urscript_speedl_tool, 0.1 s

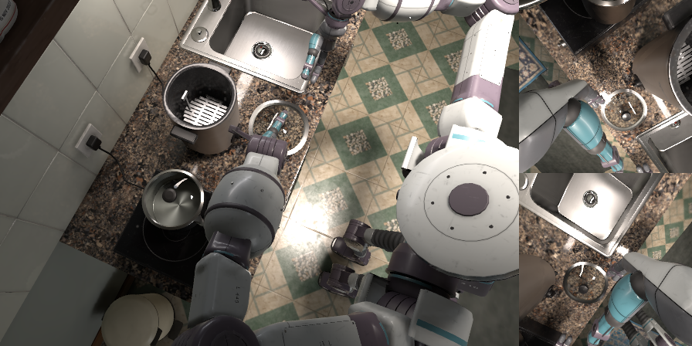R 148 1011 606, -37 50 -78, 21 87 45, 119, tips 21 -14 152, 30 130 154, 5 130 155. L 51 1012 408, 35 50 79, 21 -87 46, 119, tips 22 14 152, 30 -128 154, 6 -130 154. Camera 2133, 0 96 28, 100 0 0

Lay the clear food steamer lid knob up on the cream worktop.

halt
